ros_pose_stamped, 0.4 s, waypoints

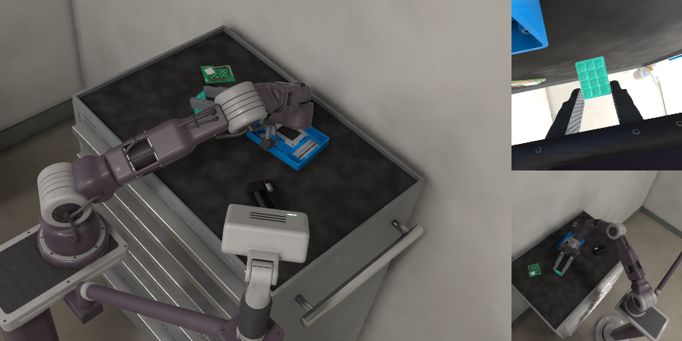R 533 141 50, -23 91 -34, -97 -25 0, 39. Camera -183 -699 1061, 49 45 -75, 74 -67 9
pose: {position: {x: 0.5329, y: 0.1405, z: 0.0497}, orientation: {x: -0.646, y: 0.502, z: 0.454, w: 0.352}}
gripper: {position: 0.0390}

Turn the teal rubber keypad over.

pose: {position: {x: 0.5355, y: 0.1321, z: 0.0489}, orientation: {x: -0.692, y: 0.538, z: 0.381, w: 0.295}}
gripper: {position: 0.0374}
